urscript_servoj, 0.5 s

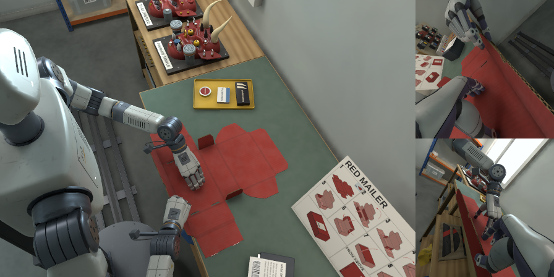R joints 2 55 -59 123 16 -17 14, 311 -72 72, 19 32 -93, 48 79 38, 18, tips 14 23 124, 15 69 126, 6 44 74, -10 40 66, -21 39 59. L joints 11 29 -44 103 51 -59 -50, 397 54 16, 13 0 -99, -8 100 -1, 88, tips 13 5 124, 20 -99 125, 4 -98 125, -12 -99 121, -28 -99 105. Torso joints 869. Camera 254 -497 1181, 20 50 -84, 93 -37 0
servoj([0.0384, 0.9519, -1.0256, 2.1523, 0.2765, -0.2997, 0.2444]) # right
rq_move(207) # right
set_thumb([0.014, 0.023, 0.124]) # right
set_index([0.015, 0.069, 0.126]) # right
set_middle([0.006, 0.044, 0.074]) # right
set_ring([-0.010, 0.040, 0.066]) # right
set_little([-0.021, 0.039, 0.059]) # right
servoj([0.1964, 0.5026, -0.7643, 1.7962, 0.8841, -1.0230, -0.8683]) # left
rq_move(21) # left
set_thumb([0.013, 0.005, 0.124]) # left
set_index([0.020, -0.099, 0.125]) # left
set_middle([0.004, -0.098, 0.125]) # left
set_ring([-0.012, -0.099, 0.121]) # left
set_little([-0.028, -0.099, 0.105]) # left
set_torso([0.869])

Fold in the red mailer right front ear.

servoj([0.0421, 0.9640, -1.0010, 2.1692, 0.2991, -0.4476, 0.2810]) # right
rq_move(209) # right
set_thumb([0.015, 0.024, 0.124]) # right
set_index([0.015, 0.069, 0.125]) # right
set_ring([-0.010, 0.040, 0.065]) # right
set_little([-0.021, 0.039, 0.058]) # right
servoj([0.1946, 0.5013, -0.7700, 1.7746, 0.8921, -1.0194, -0.8838]) # left
rq_move(30) # left
set_thumb([0.015, 0.001, 0.125]) # left
set_index([0.021, -0.097, 0.126]) # left
set_middle([0.004, -0.097, 0.126]) # left
